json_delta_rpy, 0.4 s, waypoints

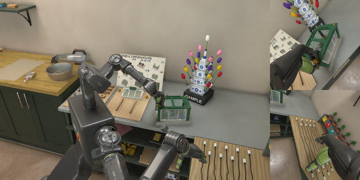R 333 -419 254, 0 0 -100, 100 0 0, 96, tips 15 -12 123, 21 106 124, 4 106 125, -13 107 122, -28 104 102. L 516 115 165, 0 0 -100, -89 -46 0, 18, tips 16 -30 124, 24 -64 125, 7 -64 125, -10 -40 64, -21 -39 57. Base. Camera -181 -924 1065, 38 76 -53, 89 -45 -1

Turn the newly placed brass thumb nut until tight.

{"right": {"position": {"x": 0.3, "y": -0.2, "z": -0.2}, "thumb": {"thumb_x": 0.0, "thumb_y": 0.1, "thumb_z": 0.0}}, "left": {"position": {"x": 0.4, "y": -0.6, "z": 0.8}, "rotation": {"roll": -0.1, "pitch": -0.3, "yaw": -48.1}, "grip": 0.04, "thumb": {"thumb_x": -1.1, "thumb_y": -3.9, "thumb_z": -1.1}, "index": {"index_x": -0.1, "index_y": 2.1, "index_z": -0.2}, "middle": {"middle_x": 0.0, "middle_y": 2.0, "middle_z": -0.4}, "ring": {"ring_x": 0.0, "ring_y": -0.6, "ring_z": -2.9}, "little": {"little_x": -0.1, "little_y": -1.0, "little_z": -2.4}}}
